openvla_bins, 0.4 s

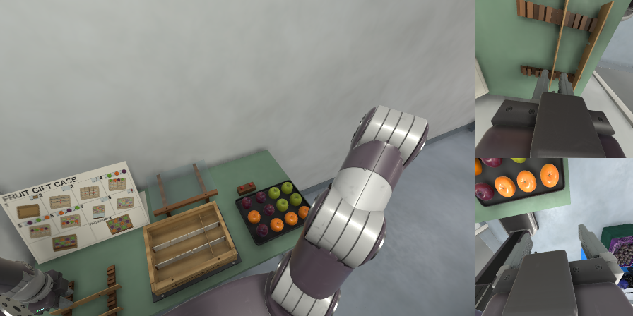R 338 188 762, 0 69 72, 92 -29 28, 94. L -541 446 674, 0 69 72, 40 66 -64, 24. Base. Camera 889, 0 -69 -72

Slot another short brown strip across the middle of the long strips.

128 128 128 128 128 128 255 149 146 160 128 128 128 64 128 128 128
